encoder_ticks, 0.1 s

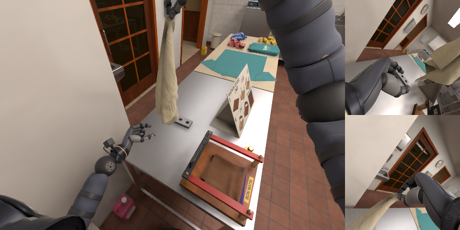R joints 95 1 -42 81 57 -79 22, 562 130 623, 31 35 -88, 59 66 47, 0, tips 16 40 124, 17 55 125, 7 45 63, -10 43 56, -22 41 51. L joints -20 14 6 120 52 -22 50, 492 214 192, 61 -78 -15, -79 -61 1, 24, tips 15 -20 125, 15 -73 126, 7 -43 74, -10 -40 66, -21 -39 60. Torso joints 795. Base. Head 14 45. Camera 129 20 689, 69 17 -71, 24 -97 0
3125,2064,1565,2974,2701,1155,2298,0,16,40,124,17,55,125,7,45,63,-10,43,56,-22,41,51,1824,2211,2119,3414,2635,1796,2612,24,15,-20,125,15,-73,126,7,-43,74,-10,-40,66,-21,-39,60,795,0,0,2048,2207,2559

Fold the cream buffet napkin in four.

3126,2063,1565,2973,2702,1155,2298,0,17,53,119,19,42,119,6,45,63,-10,43,56,-22,41,52,1869,2175,2079,3393,2528,1792,2676,24,15,-20,125,15,-73,125,7,-43,74,-10,-41,66,-21,-39,60,795,0,0,2048,2206,2559
